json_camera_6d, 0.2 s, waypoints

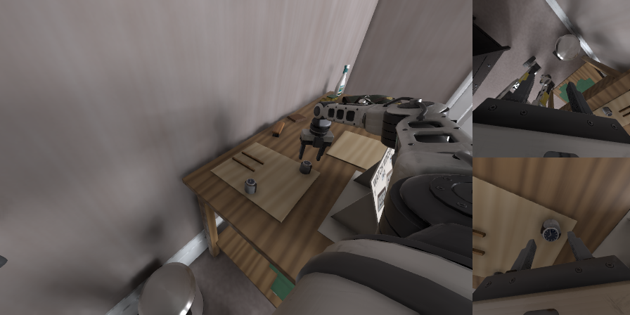R 317 -3 725, 0 79 61, 99 9 -11, 63. L -318 151 183, 0 79 62, 20 -61 77, 64. Base. Head -38 38. Camera 1317, 0 -79 -62
{"right": {"position": [0.317, -0.003, 0.725], "rotation": [0.142, -0.606, 0.783, 0.990, 0.088, -0.112], "gripper": 0.063}, "left": {"position": [-0.318, 0.151, 0.183], "rotation": [-0.979, -0.126, 0.162, 0.205, -0.606, 0.769], "gripper": 0.064}, "base": [0.000, 0.000, 0.000], "head": [-0.664, 0.663]}

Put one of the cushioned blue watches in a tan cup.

{"right": {"position": [0.316, 0.005, 0.731], "rotation": [0.151, -0.612, 0.777, 0.989, 0.095, -0.118], "gripper": 0.063}, "left": {"position": [-0.318, 0.151, 0.183], "rotation": [-0.979, -0.126, 0.162, 0.205, -0.606, 0.769], "gripper": 0.064}, "base": [0.000, 0.000, 0.000], "head": [-0.663, 0.663]}
